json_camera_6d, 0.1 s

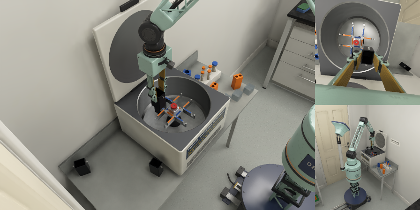R 1 -52 1115, 5 65 76, -67 59 -46, 43. Base. Camera 1167, -6 -64 -77
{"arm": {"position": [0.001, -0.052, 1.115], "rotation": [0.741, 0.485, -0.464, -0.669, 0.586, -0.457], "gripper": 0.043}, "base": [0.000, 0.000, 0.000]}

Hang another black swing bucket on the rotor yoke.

{"arm": {"position": [0.047, -0.072, 1.146], "rotation": [0.740, 0.483, -0.467, -0.669, 0.596, -0.444], "gripper": 0.033}, "base": [0.000, 0.000, 0.000]}
